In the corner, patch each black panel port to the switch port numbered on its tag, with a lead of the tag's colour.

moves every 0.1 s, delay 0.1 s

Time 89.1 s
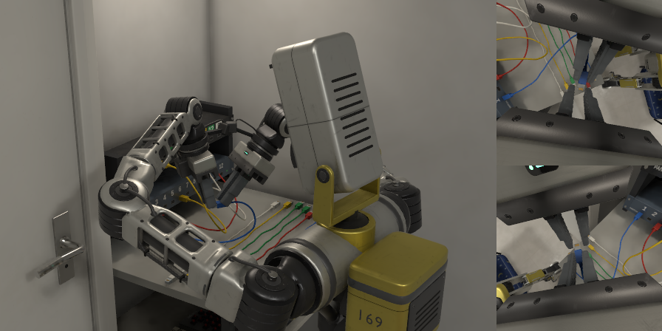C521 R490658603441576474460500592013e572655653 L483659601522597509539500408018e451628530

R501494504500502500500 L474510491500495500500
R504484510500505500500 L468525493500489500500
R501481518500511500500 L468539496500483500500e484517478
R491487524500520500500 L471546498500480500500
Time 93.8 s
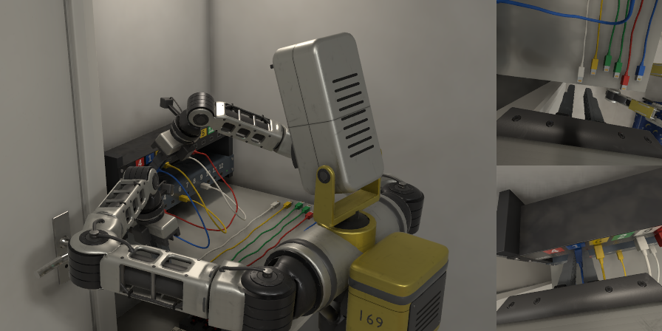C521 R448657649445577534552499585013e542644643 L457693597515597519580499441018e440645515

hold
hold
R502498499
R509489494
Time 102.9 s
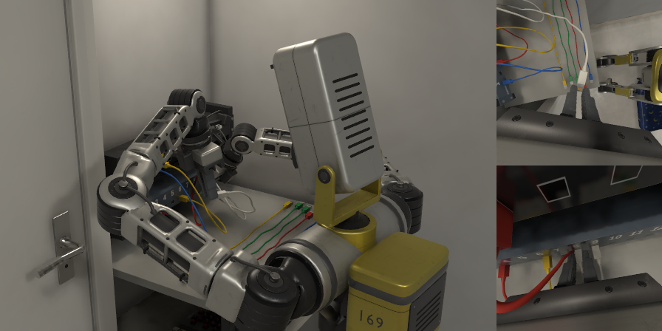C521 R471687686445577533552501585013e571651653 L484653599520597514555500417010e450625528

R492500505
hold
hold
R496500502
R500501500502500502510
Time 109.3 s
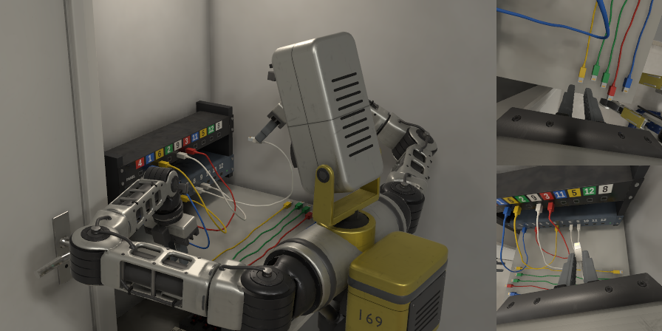C521 R511649684440577523537501593013e603644649 L466693598513597521586500448018e440643516

R480509546501513499500e469494507
R471513536501507500500e465497507
R465516527
R466515521
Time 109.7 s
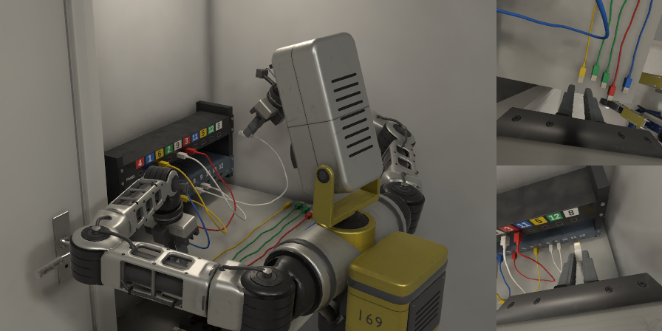C521 R504652701445577533552501586013e590642652 L466693598513597521585500448018e441643517

R472510515
R481505510
R490501505
L500500500
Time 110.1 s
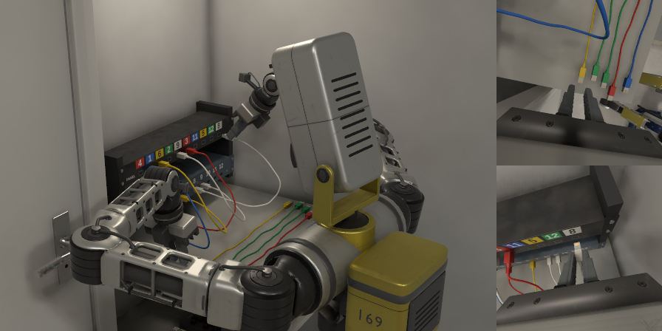C521 R492657708445577533552500585013e578642653 L466693598513597521585500448018e441643517

R499500500
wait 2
R500499500499500498500
R499498500497500496500
R499498499497500495500
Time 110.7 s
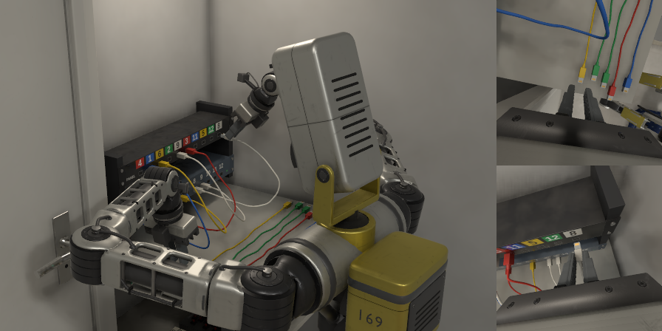C521 R492657709446577533552500585013e576642653 L466693598513597521585500448018e441643517

R500499499498500495500
R500499500499500497500
hold
hold
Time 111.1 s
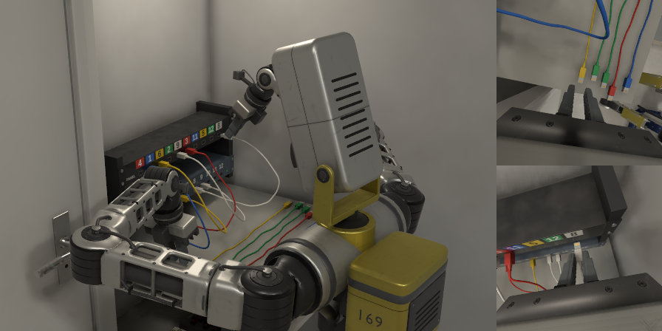C521 R491656708451582530552500585013e572639652 L466693598513597521585500448018e441643517

hold
R499500501
R496500503
R493500505
R491500506
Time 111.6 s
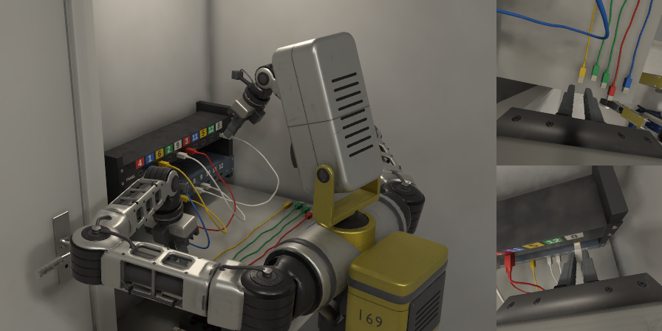C521 R490656709451582530552500585013e570639652 L466693598513597521585500448018e441643517

R491500505
R491500505
R492500504
R493500504
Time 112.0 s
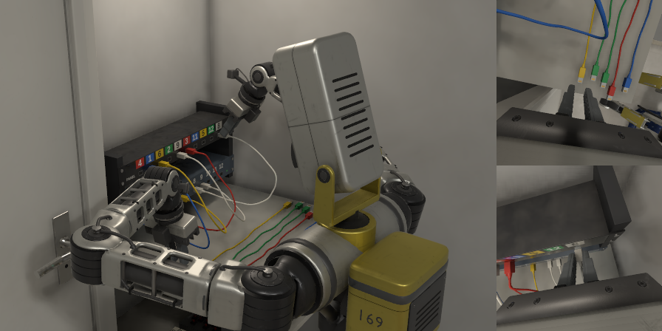C521 R488656711452583529552500585013e565638651 L466693598512597521585500448018e441643517

R493500504
R492500504
R492500504
R492500504
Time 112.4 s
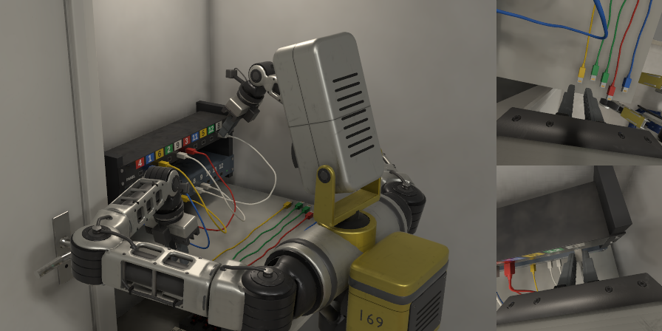C521 R487656711452583529552500585013e563637650 L467693598512597521585501448018e441643517

R492500504
R492500504501500502500
R491500505
hold
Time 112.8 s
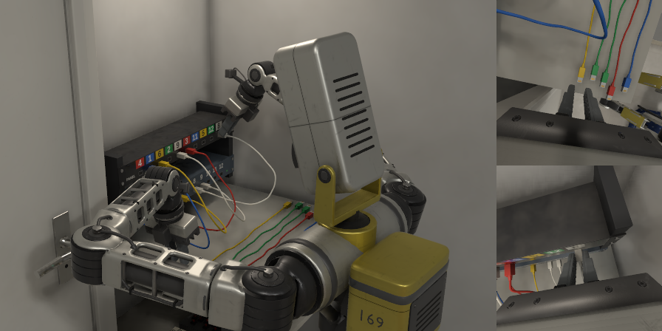C521 R487656712453583529552500585013e561637650 L467693598512597521585501448018e441643517

hold
R495500502
R499500500502500503510
R500500499502500502507
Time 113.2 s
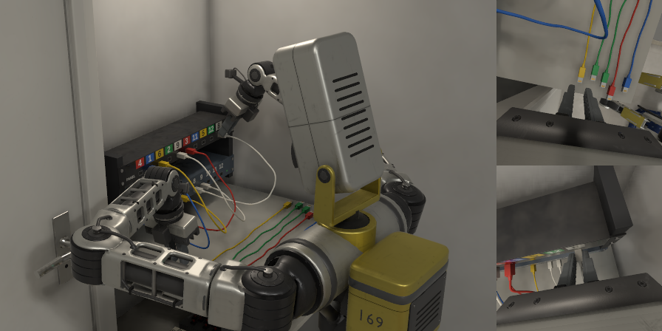C521 R487656712453583529552500585013e561637650 L466693598512597521585501448018e441643517

R503499498501500501500
R510489494502500503500
R519480489502501504500
R532474483503506505500
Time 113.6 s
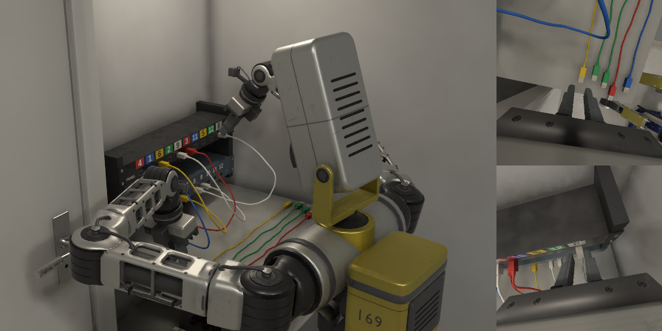C521 R488654710450581531552500585020e567638651 L466693598513597521585500448018e440643517

R540475479503512505500
R543488481502520503500
R540502484501526501500
R538511487500528500500
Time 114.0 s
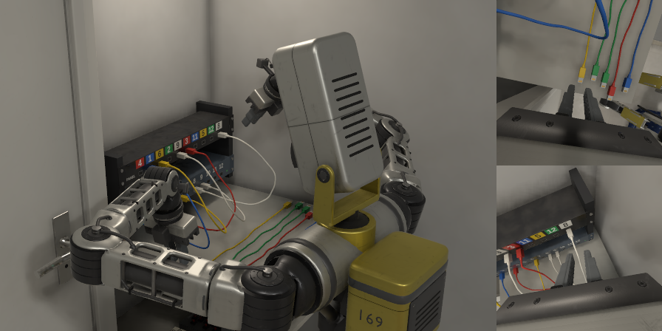C521 R504645703451576543566500575020e587640652 L466693598513597521585500448018e441643517

R538512487499529500500
R537515488499529500500e518501496
R533519489499529499500
R529526491500529499500
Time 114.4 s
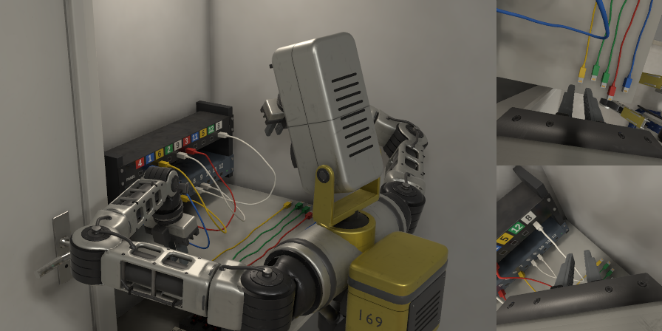C521 R522651697476576560593500537020e597642651 L466693598513597521585500448018e441643517

R525533492500528500500
R521541494499528500500
R517546495499529500500
R514549496500529500500
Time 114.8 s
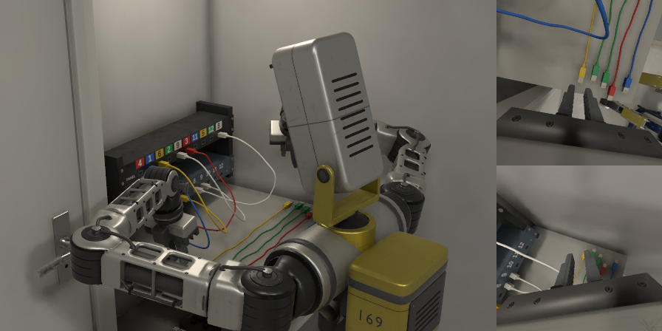C521 R532666694503576564600500496020e599645650 L466693598513597521585500448018e441643517

R512550497500528500500e485511504
R503550503500527500500e477510505
R492547509500524500500
R483534513500515500500
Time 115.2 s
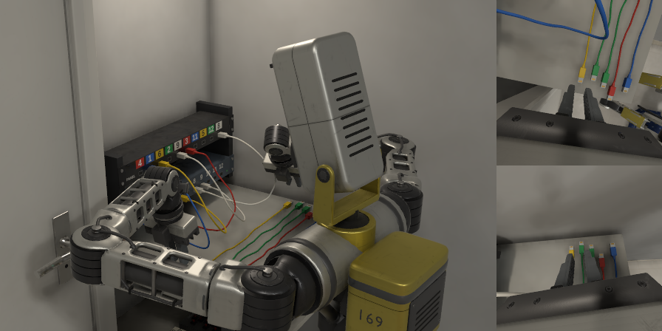C521 R535685694526576559592500460020e593650652 L466693598512597521585500448018e441643517

R480518514500506500500
R486506509
hold
R499500500500500501500
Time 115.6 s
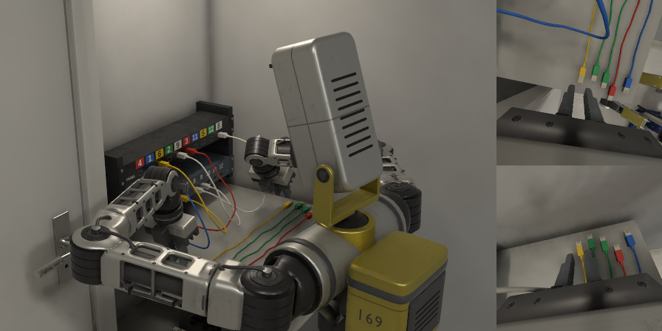C521 R529695699534576555585500448020e580653653 L466693598513597521585500448018e441643517

hold
R500500500
R501502501 L500502500
R504512505500499500500 L501510500499500500500
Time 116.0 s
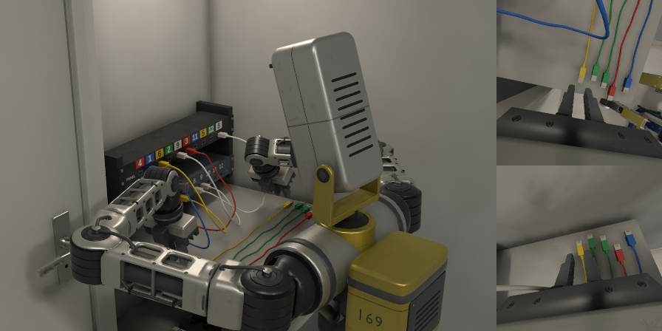C521 R528695699534576555585500448020e580653653 L466693598513597521585500448018e441643517

R507523510 L503519501
R507525511 L504524502
R505519508 L503525502
R503510504 L502519501
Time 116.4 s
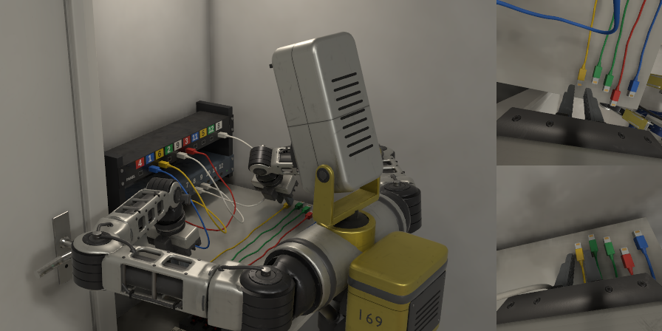C521 R531704702533576555586500448020e582656653 L467701598513597520585500448018e441647518

L501513501
R500500500 L501506501
hold
hold
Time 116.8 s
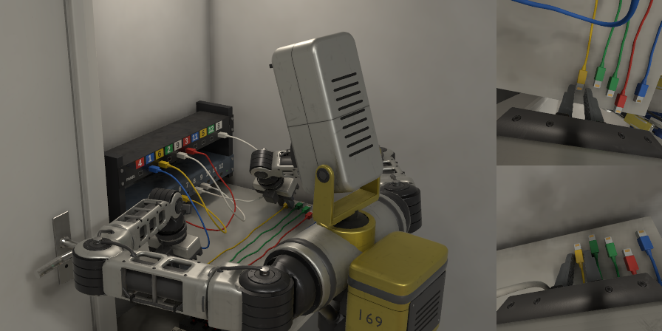C521 R531705703533576555586500448020e582657653 L468706599513597520585500448018e441650518

R500500500500500500480 L500500500500500500482
hold
hold
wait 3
R502486497e500500501 L502486499e500489500
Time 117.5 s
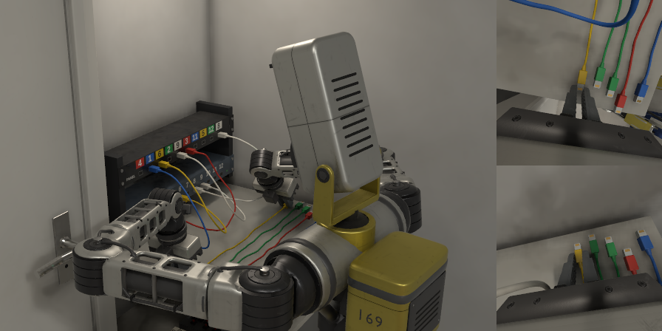C521 R531705703533576555586500448013e582657653 L468706599513597520585500448010e441650518

R504470494500498500500e511487500 L506470498
R507456490500490500500e521479500 L510452496500501500500
R506450485499483500500 L512445494500503500500
R498456478499477500500 L510449492500505500500
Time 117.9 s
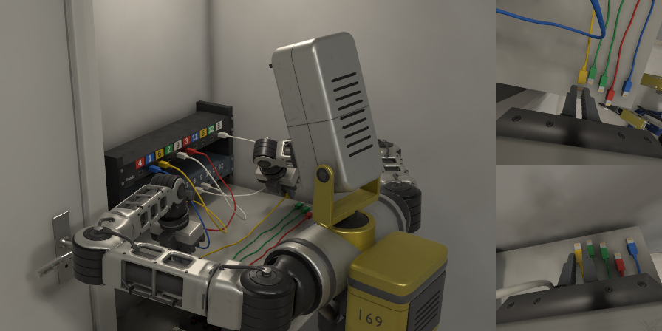C521 R532697701531576556587500451013e587652653 L469698598513597520585500448010e441643518

R487464473500474500500 L506458490499507500500
R477474468500472500500 L501470488499508500500
R470480465500472500500 L499477488500508500500
R467483464500472500500 L499481487500508499500e498491490
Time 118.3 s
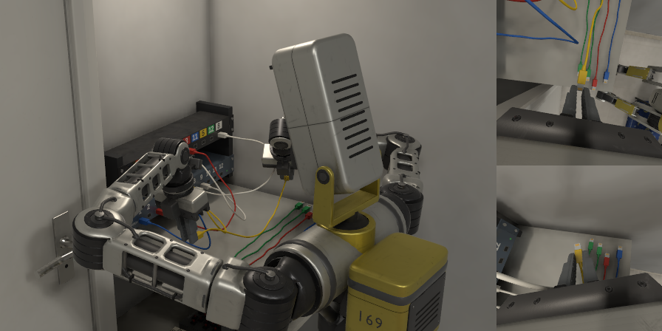C521 R530679691510577564599500484013e596648652 L473677595514597519581500441010e442636517

R466484464500472500500 L499481487500508499500
R466484464500472500500 L498481487500509500500
R466484463500472500500 L498481487500509501500
R466484463499472500500e491491501 L498481487500508500500
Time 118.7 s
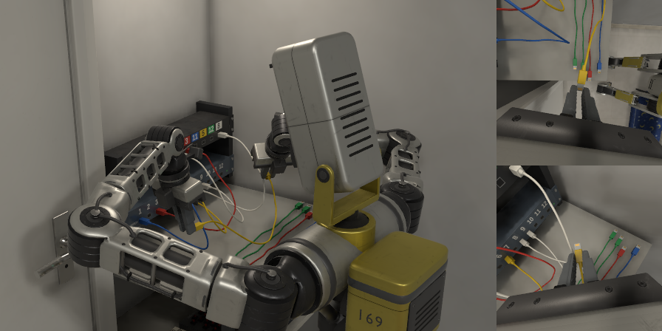C521 R514671674481576562595500530013e594646652 L472668588517597517572500430010e441632513

R467484464499472500500 L499481487500508500500
R466484464500472500500 L499481487500509500500
R465487466500472500500 L499481487500509500500
R460499476500475500500 L498484489499507500500
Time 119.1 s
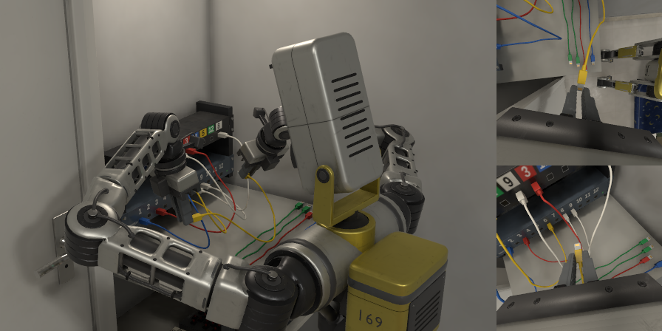C521 R500664658458577548575500566013e589643652 L472660583519597515562500422010e441630509

R457512488500480501500 L498487491500505500500
R460524501499488500500 L499492495500503500500
R467529511
R471531517
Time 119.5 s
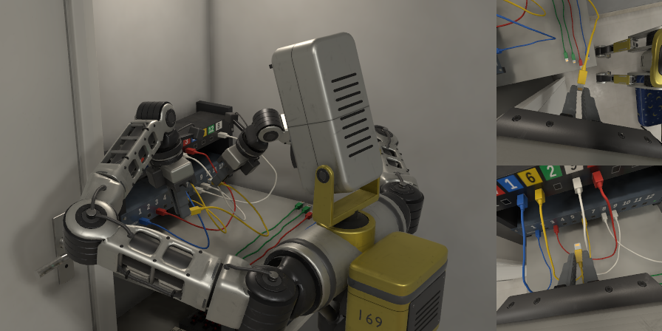C521 R485666651446577534553500585013e580645653 L471654579520597513556500417010e441628508

R473532519501500501500e484511500
R473532518e483509498
R474529518
R478521516500501500500
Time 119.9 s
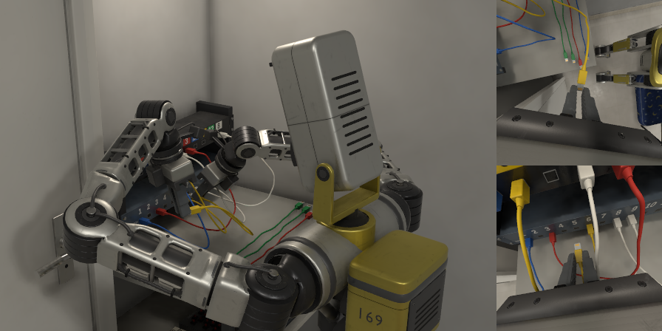C521 R471681658445577533551500586013e571649653 L471654579520597513556500417010e441628508

R482511513
R490504507 L500499500500501500500
R497501503 L500500500
hold
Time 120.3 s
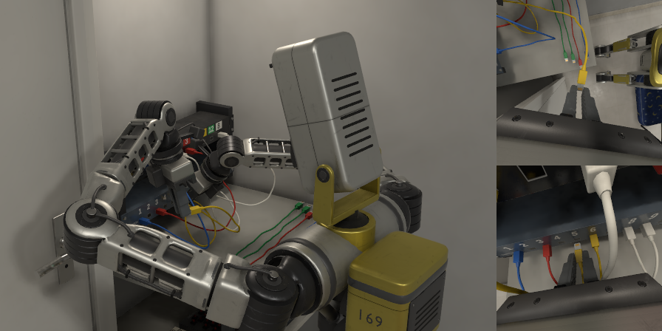C521 R463687663445577533551500586013e565652652 L471654579520597513555500417010e441628508

hold
hold
hold
hold
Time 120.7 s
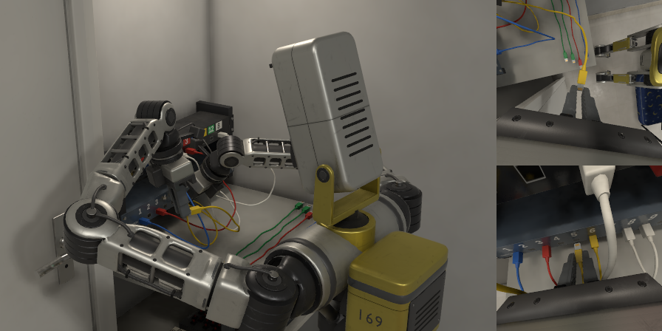C521 R463687663445577533552500586013e565652652 L471654579520597513555500416010e441628508

R500500500
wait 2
R499500501
R496501502500501501500
R493501504
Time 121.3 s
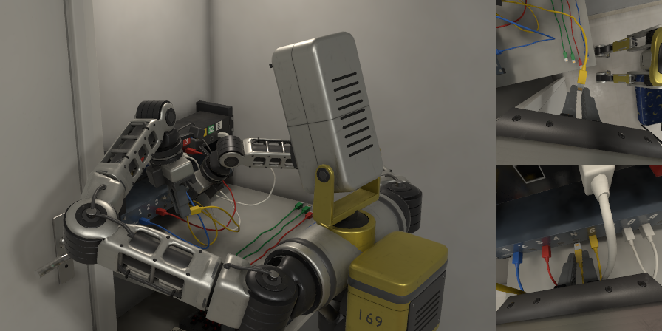C521 R463687663445577533552500586013e565652652 L471654579520597513555500416010e441628508

R491501505
R492500505
R494500504
R494500504
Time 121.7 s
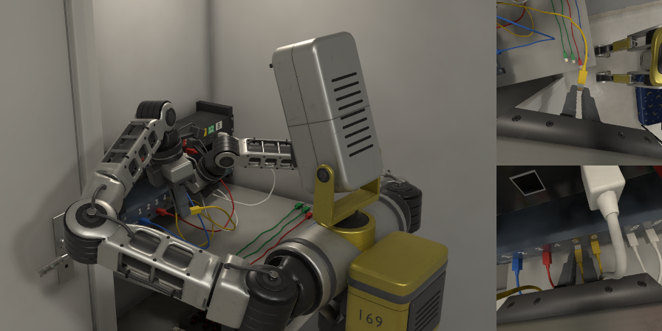C521 R460687665445576534552500585013e562652651 L471654579520597513555500416010e441628508

R494500504
R494500504501500501500
R494500504
R493500505
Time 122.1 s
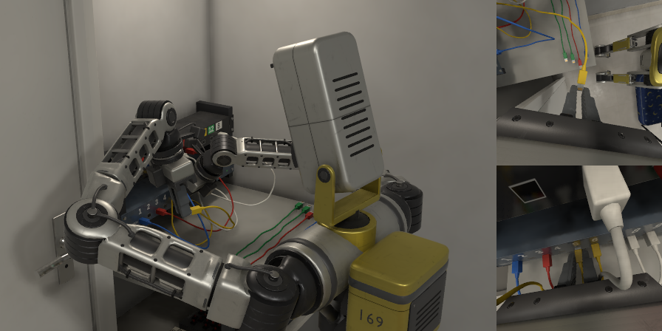C521 R459687665445577534552500585013e561652651 L472654579520597513555500416010e441628508

hold
R494500504
R493500505
hold
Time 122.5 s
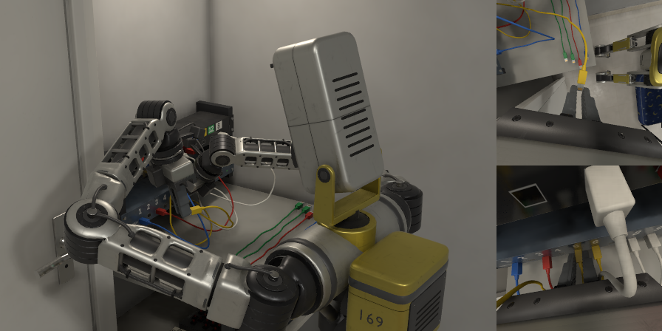C521 R458687666445577534552500585013e560652651 L472654579520597513555500416010e441628508

R492500505
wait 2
R491500506
hold
R496500503
R500501500501500503510
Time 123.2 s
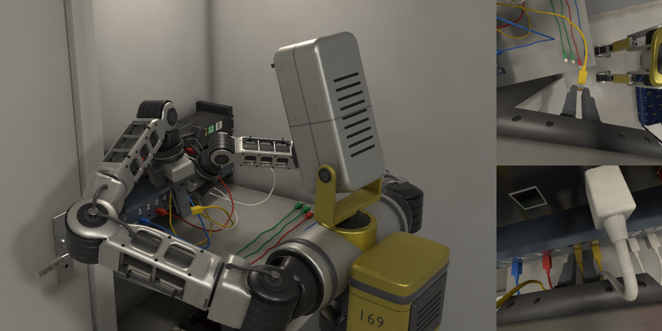C521 R458687666446577533552500585013e559652650 L472654578520597513555500416010e441628508

R501500499501500502507
R503499498
R508489496
R515478492499500499500
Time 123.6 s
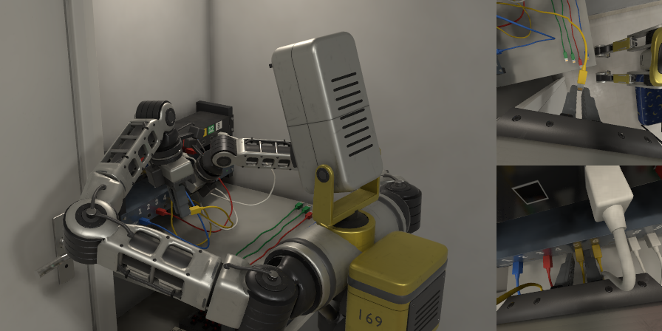C521 R459686665444576534552500585020e561653651 L471654579520597513555500416010e441628508

R523465485
R530457481 L501500501
R533454479 L507501511500501500500
R535454478500499499500e523479501 L514503524500502500500e509495523
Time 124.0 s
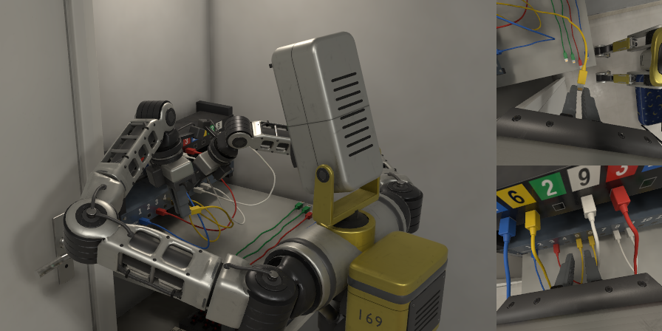C521 R470671659445576534552500585020e568648652 L472654579520597513555500416010e441628508

R537457476500495499500e526481500 L522505537500504500500e515494536
R538461474499490499500e529486499 L527505545500505500500e520496544
R536472474499483500500 L530506549501506500500e525498548
R534483474500477500500 L530506550501506500500e530499547
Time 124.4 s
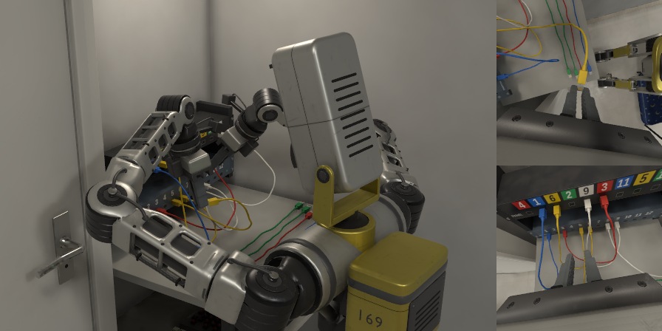C521 R485653649442577528543500590020e579640653 L481656596521597511549499413010e447626522

R530491476500473499500 L529506550501505500500e535500546
R527494477500472499500 L528506548501505500500e539500544
R526496478499472500500 L523505540501504500500e536501535
R526496478499473500500 L517503529501503500500e529501525
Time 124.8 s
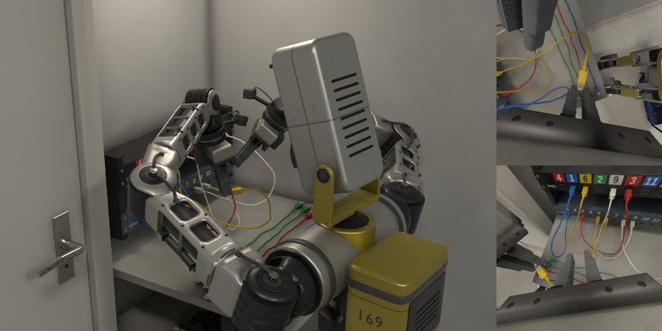C521 R498649639436577504506500600020e593642652 L493658616522597509542499409010e461626542

R526495478500473500500 L508501515e516500512
R522498477500474500500 L502500505
R508512478500479499500
R492524481500486499500
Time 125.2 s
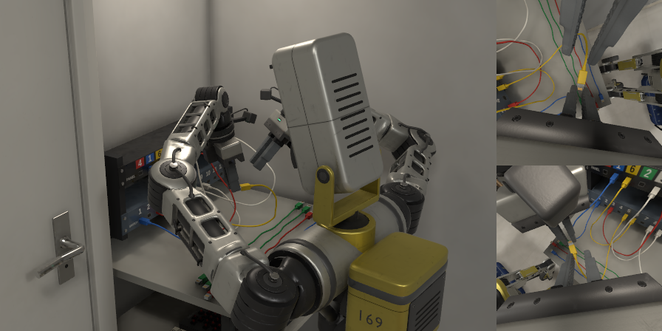C521 R508648630439576480469500595020e602644650 L496659622522597510541500409010e469626549

R485526486500493500500
R487520492
R492511496
R496505498499500500480
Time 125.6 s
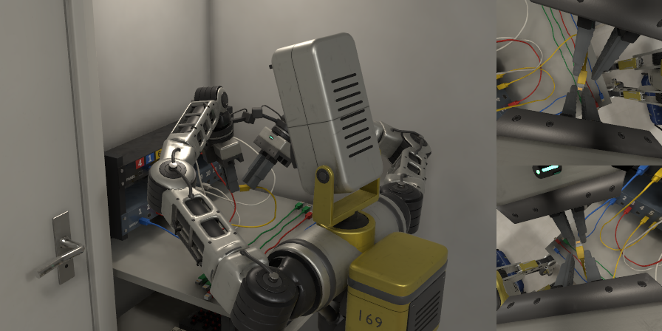C521 R503658625441577475460500592020e600647650 L495659622521597509541500409010e469626549

R497502499
hold
L502500500500501499500
hold
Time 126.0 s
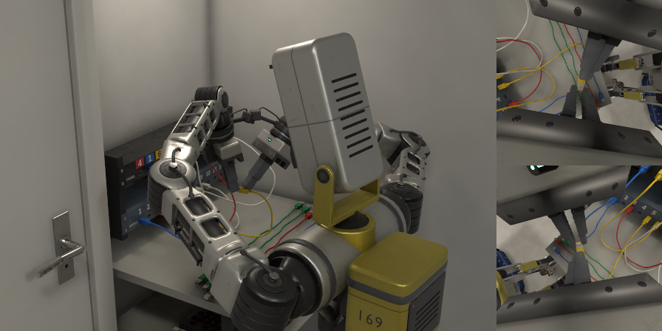C521 R503658624441577474460500592000e599647651 L496659622522597510541500409010e469626549

hold
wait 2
R500500501 L501499500
R501499501500500500524
R502498501
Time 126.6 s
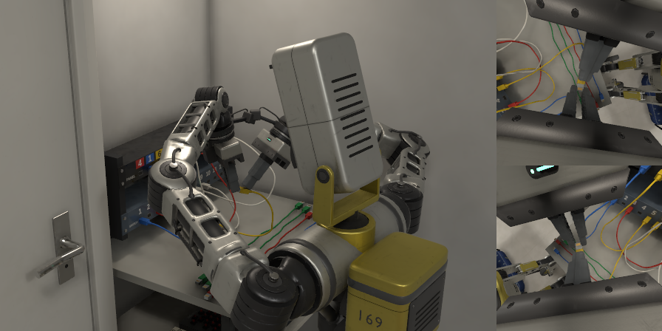C521 R503658624441576474460500592000e599647651 L496659622522597509540500408010e470626549

R502498501
hold
R501499500
hold
